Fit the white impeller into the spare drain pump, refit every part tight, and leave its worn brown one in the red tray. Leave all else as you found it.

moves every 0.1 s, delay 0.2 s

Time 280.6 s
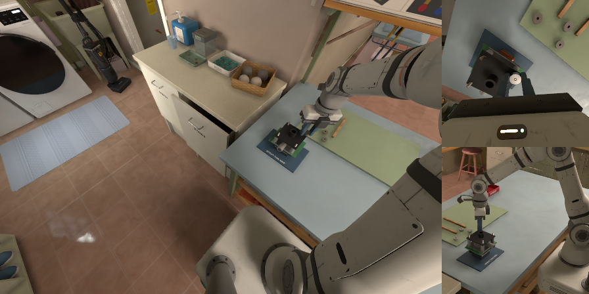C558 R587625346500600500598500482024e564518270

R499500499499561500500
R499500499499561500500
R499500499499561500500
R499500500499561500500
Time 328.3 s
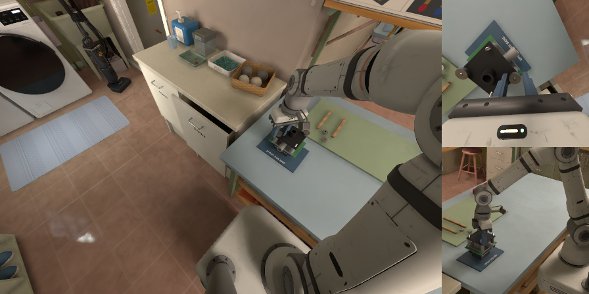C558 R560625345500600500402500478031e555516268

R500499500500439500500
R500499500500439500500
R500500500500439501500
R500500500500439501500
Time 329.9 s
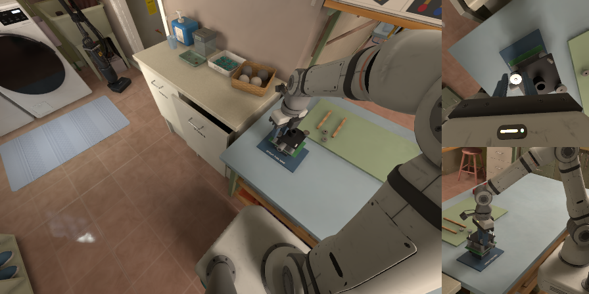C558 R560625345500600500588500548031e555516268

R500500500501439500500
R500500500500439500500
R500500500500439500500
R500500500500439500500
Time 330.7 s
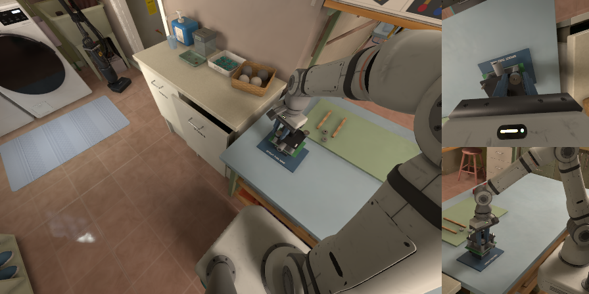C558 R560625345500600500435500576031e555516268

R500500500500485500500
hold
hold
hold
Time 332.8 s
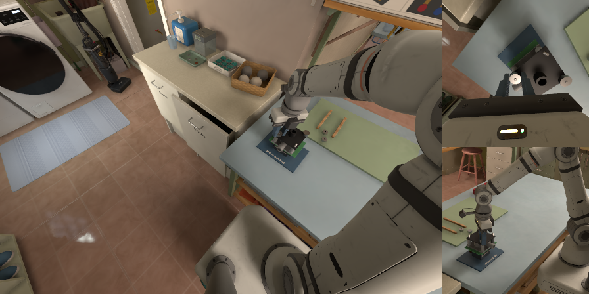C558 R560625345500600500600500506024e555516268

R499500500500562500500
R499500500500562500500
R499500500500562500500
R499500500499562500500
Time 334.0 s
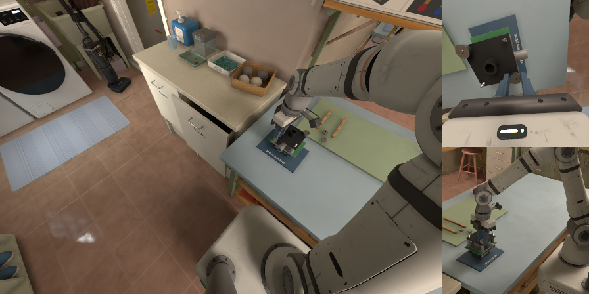C558 R560625345500600500414500448024e555516268

R499500500500480500500
R500500500500454500500
R500500500500442500500
R500500500500440500500
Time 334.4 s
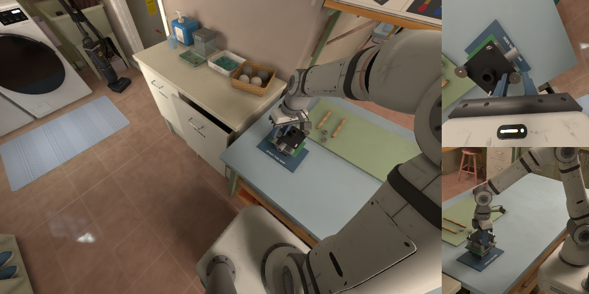C558 R560625345500600500406500467031e555516268

R500500500500440500500
R500500500500440500500
R500500500500440501500
R500500500500440501500
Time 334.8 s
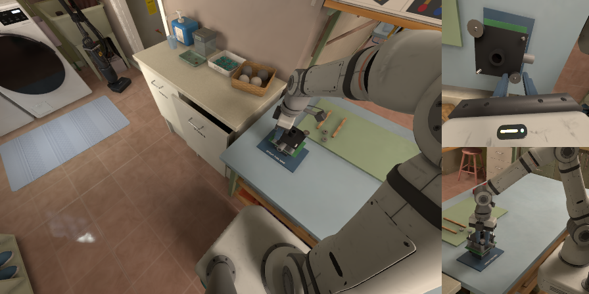C558 R560626345500600500463500407031e555516268

R501500500500440500500
R500499500500439500500
R500499500500439500500
R500500500500444500486
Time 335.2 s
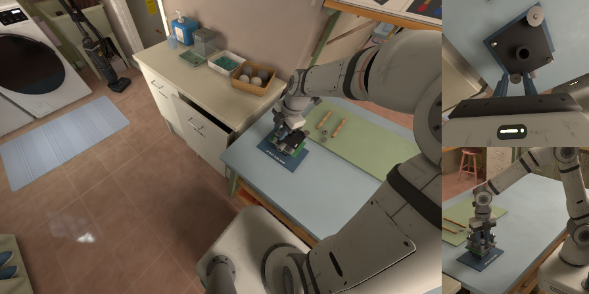C558 R560626345500600500547500412031e555516268

R500500500500464500500
R500500500500485500500
hold
hold
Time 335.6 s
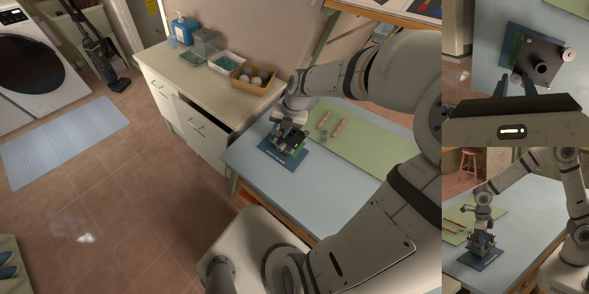C558 R560626345500600500594500467031e555516268

hold
R499500500500500500493
R499500500500500500504
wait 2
R499500500500515500500
R499500500500529500500
R499500500500535500500
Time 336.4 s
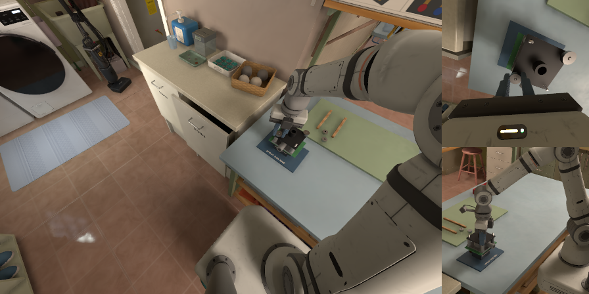C558 R560625345500600500595500470023e555516268

R499501500500535500500
R499503500500530500500
R499505500500525500500
R499506500500523500500
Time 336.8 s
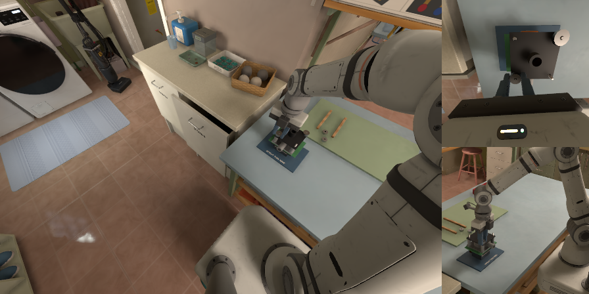C558 R560626345500600500577500437023e555516268

R499506500500522500500
R499506500500518500500
R499506500500513500500
R499506500500510500500
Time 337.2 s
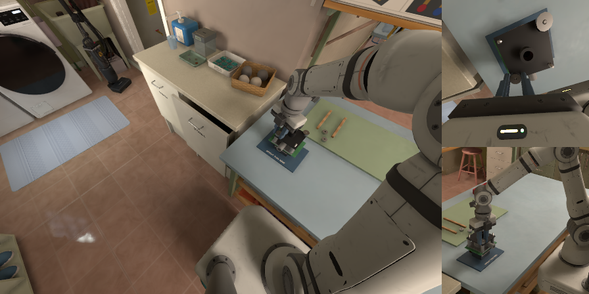C558 R560626346500600500547500412023e555516269

R499506500500509500500
R499506500500508500500
R499506500500508500500
R499506500500509500500
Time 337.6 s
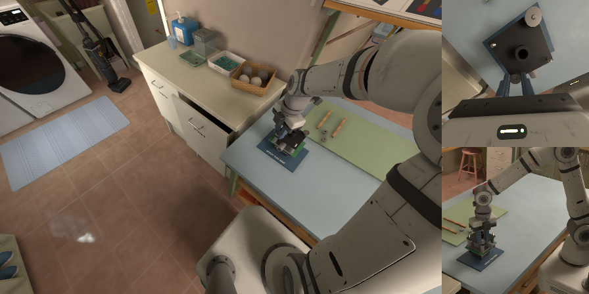C558 R560626346500600500534500406023e555516268

R499506500500509500500
R499506500500509500500
R499506500500509500500
R499506500500509500500
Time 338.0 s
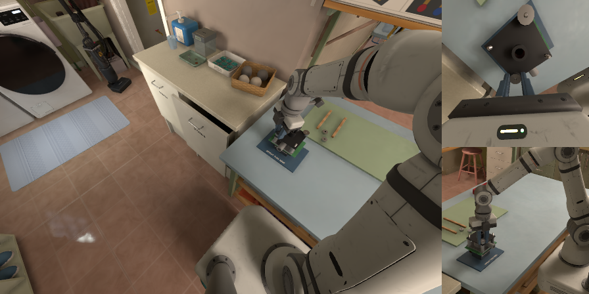C558 R560626346500600500524500403023e555516268

R499506500499509500500
R499506500499510500500
R499506500500510500500
R499506500500509500500
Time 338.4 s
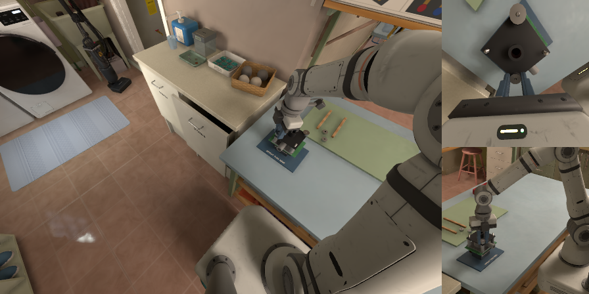C558 R560626346500600500513500401023e555516268

R500500501500498500500
hold
hold
hold
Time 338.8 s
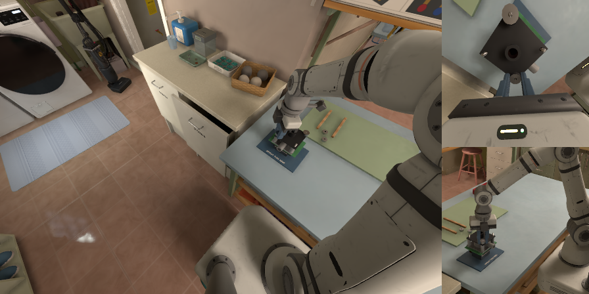C558 R560626345500600500507500400023e555516268

hold
R500502501500508500500
R500504501500515500500
R500504501500513500500
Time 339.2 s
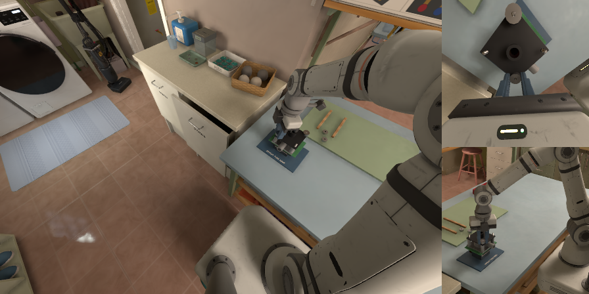C558 R560626345500600500508500400022e555516268

hold
hold
R500502501
R500500501500502500510
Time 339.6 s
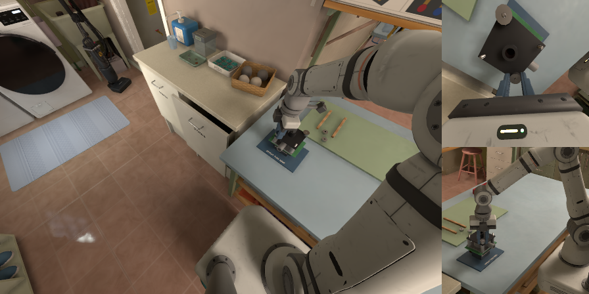C558 R560626346500600500496500400022e555516269

hold
hold
hold
hold
R500500499500500500500
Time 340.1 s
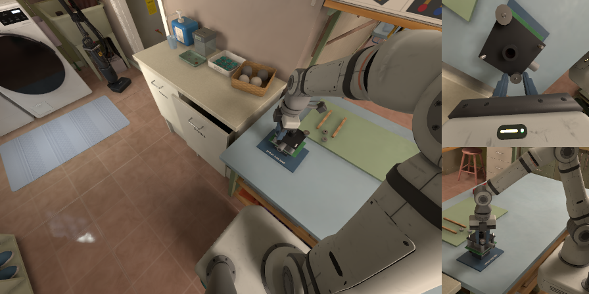C558 R560626346500600500494500400032e555516268

hold
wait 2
R500488500
R502476501500498500500
R512471502500489500500
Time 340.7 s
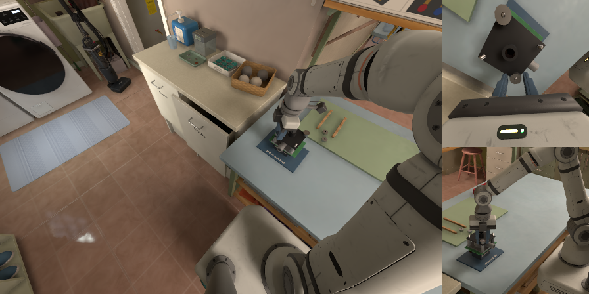C558 R560625345500600500494500400032e555516268

R525475504500479500500
R540485507500468500500
R550494508500460500500
R554503509500456500500
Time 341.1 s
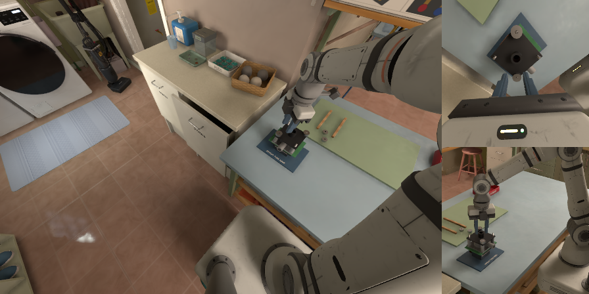C558 R565615346500600500510500400032e557515264

R554509509500456500500
R553514509500456500500
R552518509500456500500
R551523509500455500500
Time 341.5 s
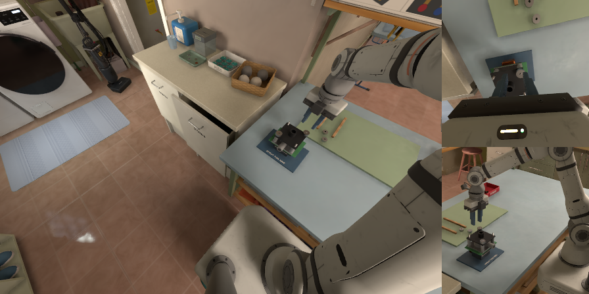C558 R587615350500600500565500424032e564517269

R548528508501455499500
R543534507501456499500
R538537506500456500500
R529538505500456500500
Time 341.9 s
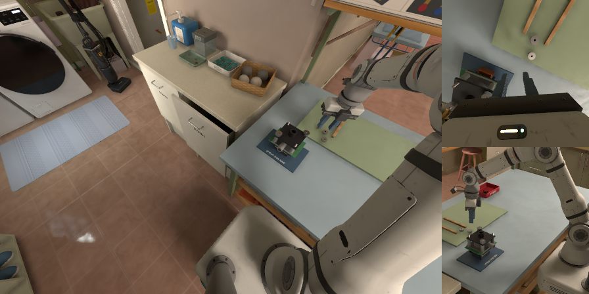C558 R611626354499600500599501486032e574523279

R520535503501457499500
R510527501501463499500
R505518500500471500500
R502509501500483500500
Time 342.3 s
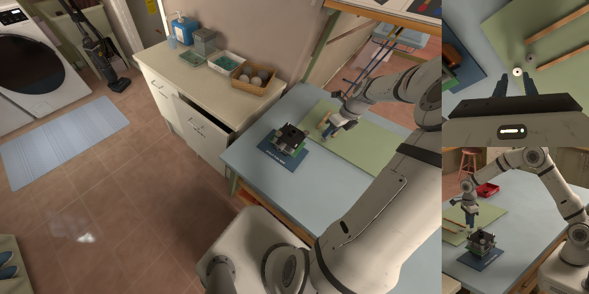C558 R621640355499600500592501540032e583531287

hold
hold
hold
hold
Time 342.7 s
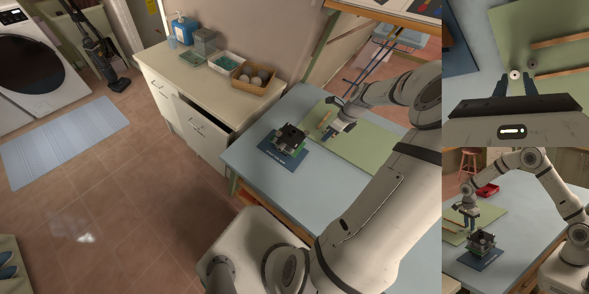C558 R623645356499600500577500564032e585534290

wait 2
R500506499
R500512499
R500514499
R500510500500500500487
R500505500
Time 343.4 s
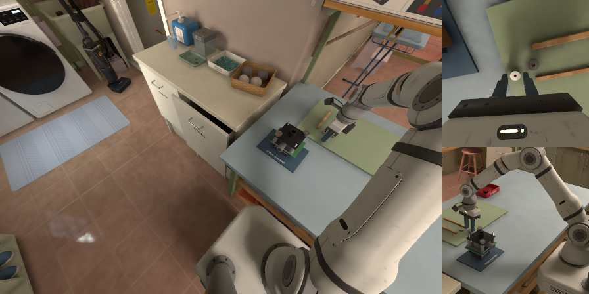C558 R623648356500600500577500563032e586535290

R500502500
R500501500
hold
hold
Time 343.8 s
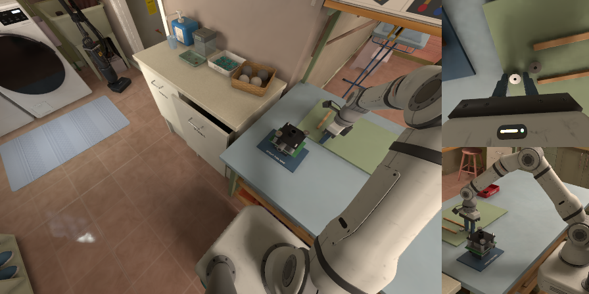C558 R623650356500600500577500563032e586536291

hold
hold
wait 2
R499490500
R498479500500498500500
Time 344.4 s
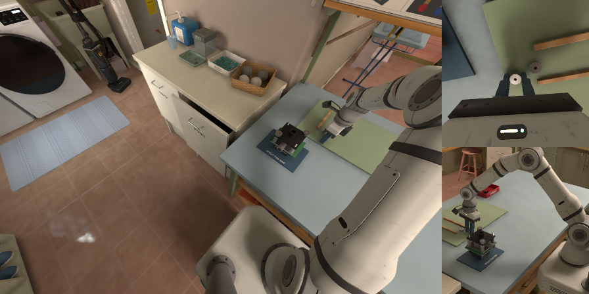C558 R623651356500600500577500563024e587536292

R491467501500489500500
R482461501500478500500
R473460502500466500500
R467462502500458500500
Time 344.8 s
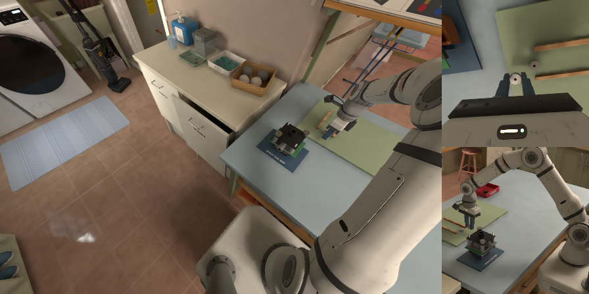C558 R621643356500600500573500568024e584533289

R462466502500455500500
R459469502500455501500
R457471503500454501500
R457474503500454501500
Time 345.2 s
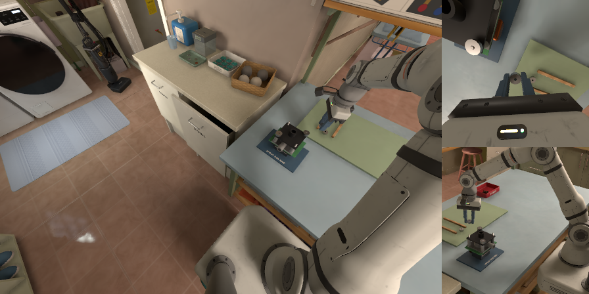C558 R606626357500600500517500598024e575525282

R455477503500454500500
R455480503500455500500
R460485503500455501500
R467492503500456501500
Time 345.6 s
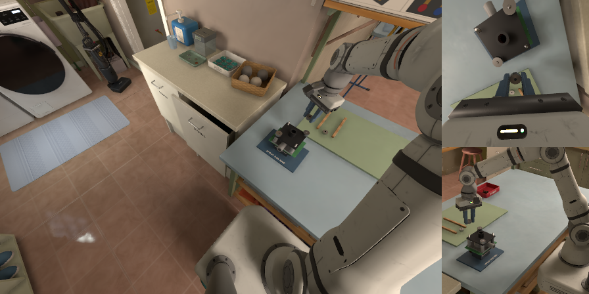C558 R587615358500600500452500588024e566521276

R477498502500461501500
R484502501500470500500
R493502500500483500500
R498501500
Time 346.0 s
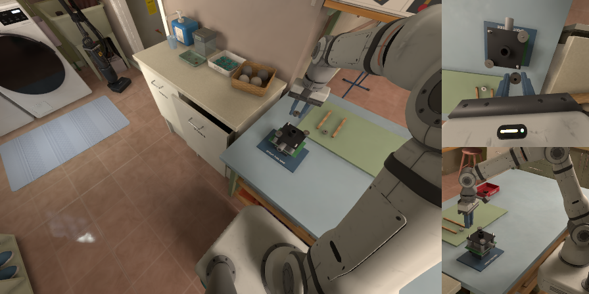C558 R575612359500600500411500546024e561519274

hold
hold
hold
hold
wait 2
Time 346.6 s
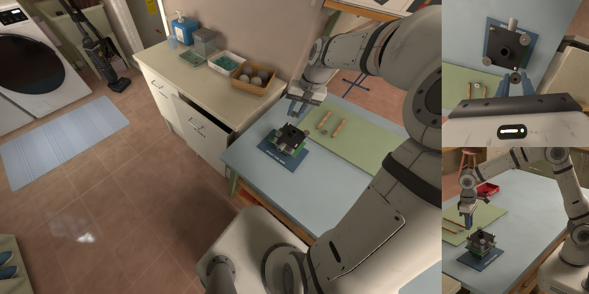C558 R574613359500600500407500537024e560519275

hold
R500510500
R500519499
R500520500
R500515500500502500500
R500512499500512500500
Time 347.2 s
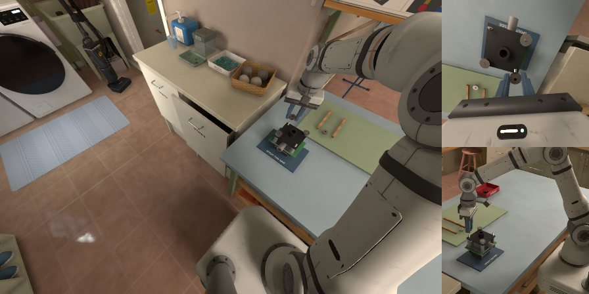C558 R574618359500600499407500537024e560520276

R500510500500523500500
R500509500500529500500
R500508500500528500500
R500505500500517500500
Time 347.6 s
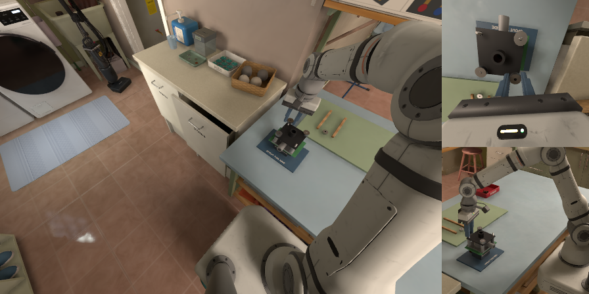C558 R574623359500600499418500557024e561521278

R500502500500506500500
hold
hold
R500501500500525500500
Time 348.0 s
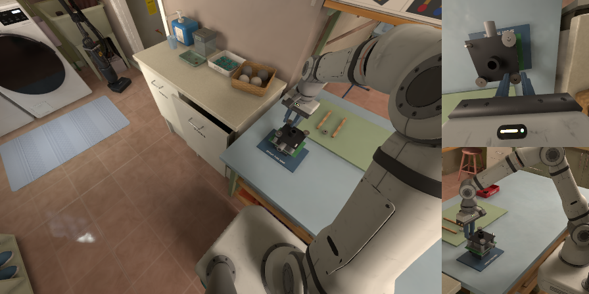C558 R573624359500600499432500573024e561521279

R500501500500549499500
R500501500500560499500
R500501500500561499500
R500501500500562500500
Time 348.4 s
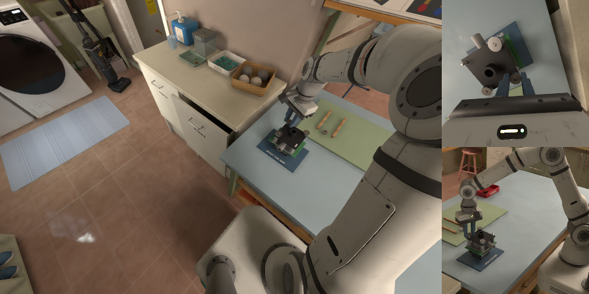C558 R573624359500600500470500595024e561521279

R500501500500562500500
R500501500500562499500
R500501500500561499500
R500501500500561500500
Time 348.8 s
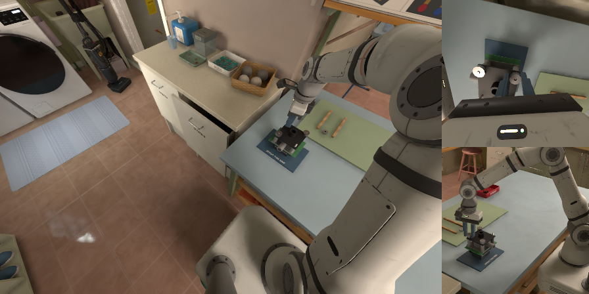C558 R573624359500600500556500583024e561521279

R500501500500561500500
R500501500500562500500
R500501500500562500500
R500501500500561500500
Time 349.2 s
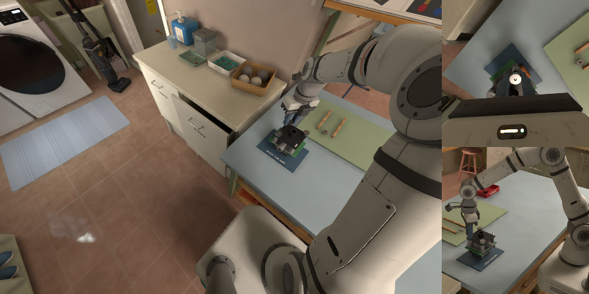C558 R573624359500600500600500509024e561521279

R500501500499561500500
R500501500499562500500
R500501500500562500500
R500501500500561499500
